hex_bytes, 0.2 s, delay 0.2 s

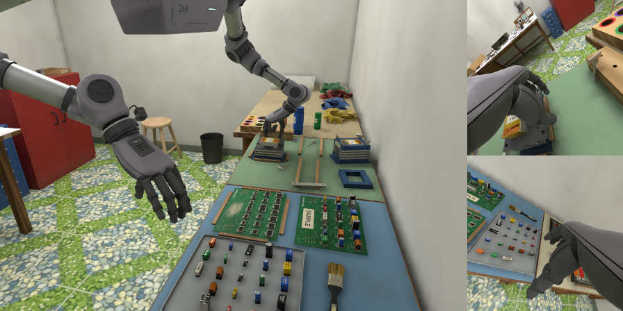R -148 317 513, 0 100 0, 86 0 -51, 96, tips 15 -12 123, 26 105 124, 5 106 125, -16 106 122, -40 102 103. L 169 470 1302, -3 100 1, 99 3 -12, 27, tips 15 -18 125, 23 -75 126, 5 -43 74, -11 -40 66, -27 -38 59. Base. Camera 1316, -1 40 92, 100 2 0

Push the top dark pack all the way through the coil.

8008008008008008000008008008008008008008008008008008008008008008007917F37FF800800800B88800800800800800800800800800800800800800800800800800800
